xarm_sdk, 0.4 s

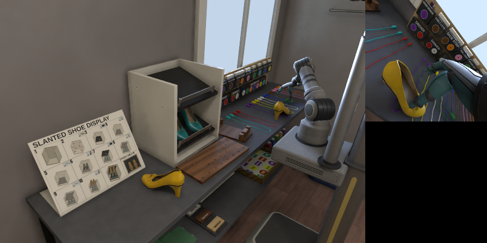R 374 -442 145, 0 0 -100, 100 0 0, 76, tips 12 -5 104, 20 84 106, 5 84 105. Base. Camera -177 1239 773, 58 -68 -45, -75 -66 2
arm.set_servo_cartesian([374.1, -442.1, 145.3, 180.0, -0.2, 90.1])
arm.set_gripper_position(805)
arm.move_thumb(12.1, -5.2, 104.4)
arm.move_index(20.0, 83.7, 105.7)
arm.move_middle(5.4, 83.7, 105.4)
base.move(0.0, 0.0, 0.0)

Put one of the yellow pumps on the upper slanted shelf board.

arm.set_servo_cartesian([376.6, -440.8, 108.7, 180.0, -0.2, 89.6])
arm.set_gripper_position(803)
arm.move_thumb(12.2, -5.2, 104.4)
arm.move_index(19.9, 83.6, 105.7)
arm.move_middle(5.3, 83.9, 105.4)
base.move(0.0, 0.1, 0.0)
